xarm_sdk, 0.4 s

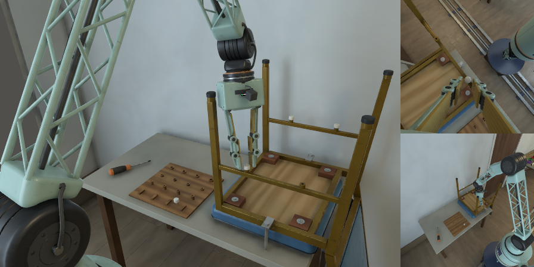R 351 -503 287, -24 1 -97, 4 100 0, 31. Base. Camera -447 -189 803, 87 -20 -44, -25 -97 -6
arm.set_servo_cartesian([351.0, -503.1, 287.5, -180.0, -14.0, 177.5])
arm.set_gripper_position(150)
base.move(0.0, 0.0, 0.0)

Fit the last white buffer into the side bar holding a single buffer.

arm.set_servo_cartesian([352.3, -503.4, 304.4, -180.0, -13.9, 177.5])
base.move(0.2, 0.1, 0.0)
